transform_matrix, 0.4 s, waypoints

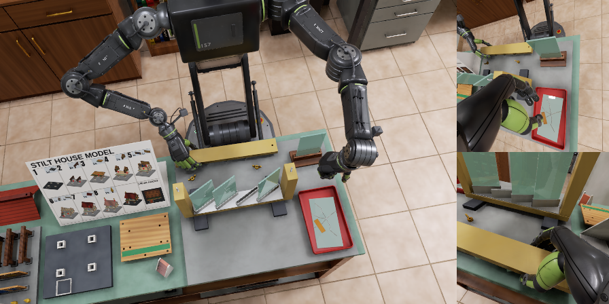R 352 -155 802, 5 51 -86, 100 -1 5, 51, tips 15 13 124, 21 80 125, 4 80 125, -12 78 122, -28 79 109. L 604 288 1019, 31 23 -92, 72 58 38, 25, tips 15 -27 124, 24 -67 125, 6 -66 125, -10 -41 66, -22 -39 60. Base. Camera 982 -51 2107, -43 1 -90, 16 99 -6
right matrix: -0.016 0.999 0.049 0.352 0.861 -0.011 0.508 -0.155 0.508 0.050 -0.860 0.802; gripper: 0.051; thumb: 0.015 0.013 0.124; index: 0.021 0.080 0.125; middle: 0.004 0.080 0.125; ring: -0.012 0.078 0.122; little: -0.028 0.079 0.109
left matrix: -0.619 0.722 0.309 0.604 0.785 0.575 0.229 0.288 -0.012 0.384 -0.923 1.019; gripper: 0.025; thumb: 0.015 -0.027 0.124; index: 0.024 -0.067 0.125; middle: 0.006 -0.066 0.125; ring: -0.010 -0.041 0.066; little: -0.022 -0.039 0.060
base: 0.000 0.000 0.000

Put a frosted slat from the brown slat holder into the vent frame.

right matrix: -0.017 0.999 0.050 0.352 0.863 -0.011 0.506 -0.155 0.505 0.052 -0.861 0.802; gripper: 0.037; thumb: 0.017 0.064 0.104; index: 0.020 0.052 0.119; middle: 0.004 0.064 0.121; ring: -0.011 0.071 0.120; little: -0.027 0.076 0.109
left matrix: -0.947 0.306 0.098 0.569 0.320 0.925 0.207 0.283 -0.027 0.227 -0.974 1.049; gripper: 0.024; middle: 0.006 -0.067 0.125; little: -0.021 -0.039 0.059
